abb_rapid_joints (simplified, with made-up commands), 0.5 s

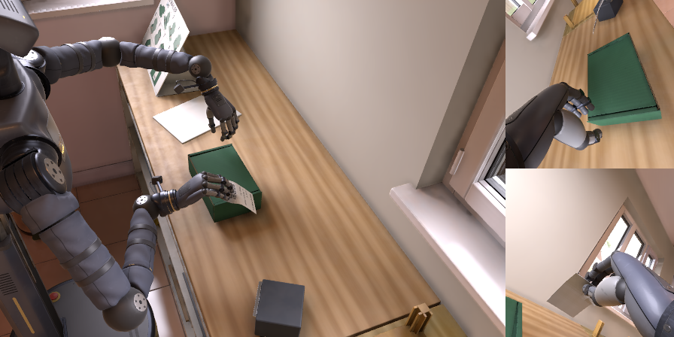R joints 24 39 -71 120 -70 -83 90, 514 -157 1001, 91 -19 -37, 37 -4 93, 0, tips 16 46 123, 22 56 125, 4 55 125, -12 48 120, -27 53 109. L joints 67 41 -71 83 91 -60 -33, 591 145 947, -1 1 -100, -39 92 2, 35, tips 15 -22 125, 21 -72 125, 4 -72 125, -12 -72 122, -28 -74 109. Torso joints 737. Base. Camera 208 -1020 1945, 29 67 -69, 93 -37 4
T_ROB_R: MoveAbsJ [24.2,39.2,-70.7,119.6,-69.9,-82.5,90.2], v10, fine, tool0;
T_ROB_R: g_MoveTo 0.0;
T_ROB_R: Set_thumb [15.7,45.8,122.8];
T_ROB_R: Set_index [21.6,55.6,125.2];
T_ROB_R: Set_middle [4.3,54.9,125.3];
T_ROB_R: Set_ring [-11.9,47.6,119.6];
T_ROB_R: Set_little [-27.4,52.7,109.5];
T_ROB_L: MoveAbsJ [67.1,40.8,-70.9,83.4,91.1,-60.0,-32.6], v10, fine, tool0;
T_ROB_L: g_MoveTo 35.3;
T_ROB_L: Set_thumb [14.9,-21.7,124.6];
T_ROB_L: Set_index [20.8,-71.9,125.2];
T_ROB_L: Set_middle [3.9,-72.1,125.3];
T_ROB_L: Set_ring [-12.0,-72.0,121.5];
T_ROB_L: Set_little [-27.6,-74.4,109.0];
Set_torso [737.3];
Set_base [0.0,0.0,0.0];

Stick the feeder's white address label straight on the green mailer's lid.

T_ROB_R: MoveAbsJ [30.7,22.3,-74.6,108.3,-68.9,-76.4,85.5], v300, fine, tool0;
T_ROB_R: Set_thumb [18.6,67.4,112.2];
T_ROB_R: Set_index [20.0,40.6,118.4];
T_ROB_R: Set_middle [4.9,46.2,121.3];
T_ROB_R: Set_ring [-11.9,48.0,120.0];
T_ROB_R: Set_little [-27.4,53.0,109.4];
T_ROB_L: g_MoveTo 35.0;
T_ROB_L: Set_thumb [14.8,-22.2,124.7];
T_ROB_L: Set_index [20.8,-71.3,125.3];
T_ROB_L: Set_middle [3.9,-71.7,125.0];
T_ROB_L: Set_ring [-12.0,-72.0,121.6];
T_ROB_L: Set_little [-27.7,-74.9,109.0];
